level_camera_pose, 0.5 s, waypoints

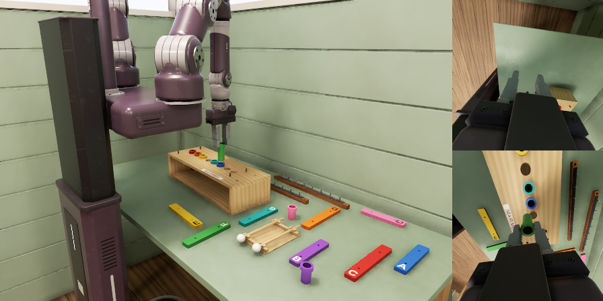R -18 332 1167, 1 100 2, 81 -2 59, 29. L -464 282 1429, 0 100 0, 80 0 59, 37. Base. Camera 1298, 0 30 95, 100 0 0
R496583542501600502581498559029 L384571607500600500580500559037 B500500500

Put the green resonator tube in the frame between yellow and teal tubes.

R483585566502600501581498559019
